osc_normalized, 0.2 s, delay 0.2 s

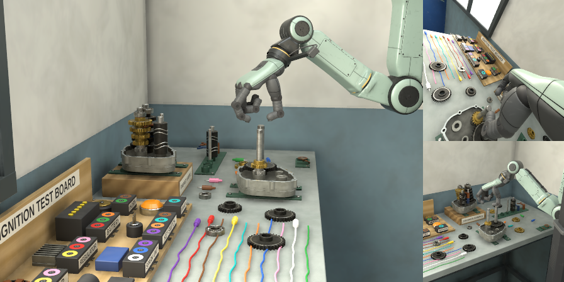R 330 344 191, -7 6 -100, 51 86 2, 28, tips 22 24 129, 22 89 130, 8 52 89, -13 48 80. Base. Camera -442 1618 457, 57 -79 -21, -81 -58 0

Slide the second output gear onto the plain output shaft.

[0.000, 0.000, 0.000, 0.000, 0.000, 0.000, 0.51, 0.000, 0.000, 0.000, 0.000, 0.000, 0.000, 0.000, 0.000, 0.000, 0.000, 0.000, 0.000, 0.000, 0.000, 0.000]
